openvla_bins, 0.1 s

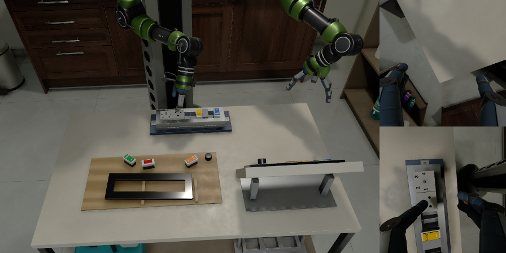R -50 -100 1297, -23 57 79, -5 -82 58, 56, tips 0 -37 145, 12 36 146, -12 36 146. L 451 -130 1232, 2 69 72, -90 -30 32, 126, tips 0 75 145, 12 -74 147, -12 -74 147. Base. Camera 1762, -2 -70 -72

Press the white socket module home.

128 130 130 128 128 128 114 128 128 128 128 128 128 128 128 128 128 128 128 128 128 128 255 128 128 128 128 128 128 128 128 128 128 128 128
